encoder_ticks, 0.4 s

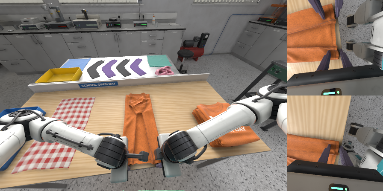R joints 80 30 -114 136 -124 71 17, 250 -69 15, 6 13 -99, -99 -9 -7, 38. L joints 61 30 -98 136 52 -92 23, 239 75 15, 7 -4 -100, -99 -10 -7, 38. Torso joints 381. Base. Head 0 46. Camera 150 0 551, 70 0 -72, 0 -100 0
2957,2386,750,3591,641,2860,2243,38,2747,2384,930,3593,2640,1004,2308,38,381,0,0,2048,2047,2568

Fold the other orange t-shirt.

2955,2386,749,3581,650,2852,2233,33,2745,2385,929,3589,2641,1008,2304,33,380,0,0,2048,2047,2568
